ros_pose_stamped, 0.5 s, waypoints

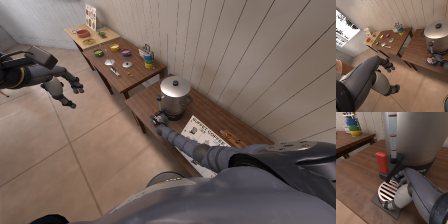R 593 -72 785, 50 36 -79, 58 -81 0, 48, tips 15 3 124, 15 87 125, 6 45 62, -10 42 56, -22 42 51. L 431 200 1319, 0 0 -100, -99 11 0, 47, tips 15 -16 125, 24 -78 126, 6 -78 126, -10 -40 66, -21 -39 59. Base. Camera 120 -19 1586, 54 -15 -83, -27 -96 0
right_pose: {position: {x: 0.5925, y: -0.0716, z: 0.7848}, orientation: {x: -0.899, y: -0.290, z: -0.311, w: 0.102}}
right_gripper: {position: 0.0481}
right_thumb: {thumb_x: 0.0152, thumb_y: 0.0026, thumb_z: 0.1243}
right_index: {index_x: 0.0149, index_y: 0.0867, index_z: 0.1253}
right_middle: {middle_x: 0.0062, middle_y: 0.0448, middle_z: 0.0624}
right_ring: {ring_x: -0.0100, ring_y: 0.0425, ring_z: 0.0561}
right_little: {little_x: -0.0217, little_y: 0.0418, little_z: 0.0511}
left_pose: {position: {x: 0.4310, y: 0.2000, z: 1.3187}, orientation: {x: 0.669, y: -0.744, z: 0.001, w: 0.000}}
left_gripper: {position: 0.0468}
left_thumb: {thumb_x: 0.0149, thumb_y: -0.0159, thumb_z: 0.1246}
left_index: {index_x: 0.0241, index_y: -0.0776, index_z: 0.1259}
left_middle: {middle_x: 0.0063, middle_y: -0.0778, middle_z: 0.1257}
left_ring: {ring_x: -0.0100, ring_y: -0.0398, ring_z: 0.0662}
left_little: {little_x: -0.0213, little_y: -0.0386, little_z: 0.0591}
base: {forward: 0.0000, left: 0.0000, turn_left: 0.000}

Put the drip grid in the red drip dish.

right_pose: {position: {x: 0.5907, y: -0.0740, z: 0.7793}, orientation: {x: -0.900, y: -0.290, z: -0.311, w: 0.102}}
right_gripper: {position: 0.0327}
right_thumb: {thumb_x: 0.0150, thumb_y: 0.0116, thumb_z: 0.1247}
right_index: {index_x: 0.0151, index_y: 0.0777, index_z: 0.1253}
right_middle: {middle_x: 0.0062, middle_y: 0.0448, middle_z: 0.0623}
right_ring: {ring_x: -0.0105, ring_y: 0.0420, ring_z: 0.0566}
right_little: {little_x: -0.0211, little_y: 0.0409, little_z: 0.0518}
left_pose: {position: {x: 0.4302, y: 0.1998, z: 1.3192}, orientation: {x: 0.669, y: -0.744, z: 0.001, w: 0.000}}
left_thumb: {thumb_x: 0.0150, thumb_y: -0.0156, thumb_z: 0.1246}
left_index: {index_x: 0.0237, index_y: -0.0781, index_z: 0.1259}
left_middle: {middle_x: 0.0063, middle_y: -0.0783, middle_z: 0.1257}
left_ring: {ring_x: -0.0100, ring_y: -0.0398, ring_z: 0.0664}
left_little: {little_x: -0.0211, little_y: -0.0386, little_z: 0.0591}
base: {forward: 0.0001, left: 0.0000, turn_left: 0.000}
